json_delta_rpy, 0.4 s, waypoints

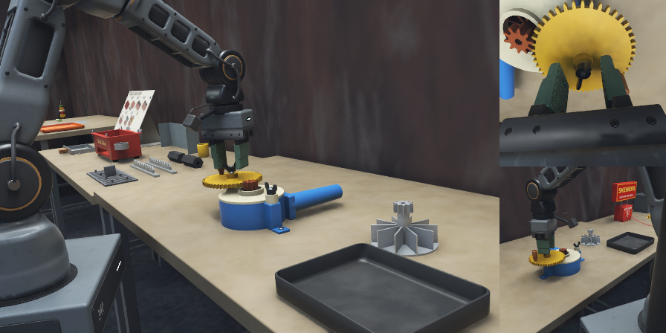R 414 218 107, 0 0 -100, -83 56 -1, 40. Base. Camera 353 -709 279, 10 98 -20, 99 -12 -8

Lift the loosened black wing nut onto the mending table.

{"arm": {"position": {"x": 0.3, "y": -0.5, "z": -5.2}, "grip": 0.00}, "base": {"forward": 0.1, "left": 0.0, "turn_left": 0.0}}
